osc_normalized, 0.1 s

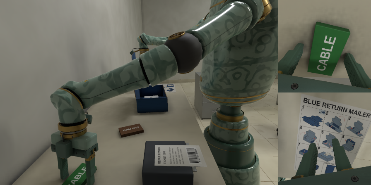R 485 -265 138, 0 0 -100, 49 -87 0, 28. L 528 567 16, 2 17 -98, -99 13 0, 75. Base. Camera 270 866 349, 22 -93 -30, -97 -21 -7

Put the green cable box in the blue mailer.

[0.000, 0.000, 0.000, 0.000, 0.000, 0.000, 0.49, -0.002, 0.000, -0.003, -0.001, 0.001, -0.007, -0.37, 0.000, 0.000, 0.000]
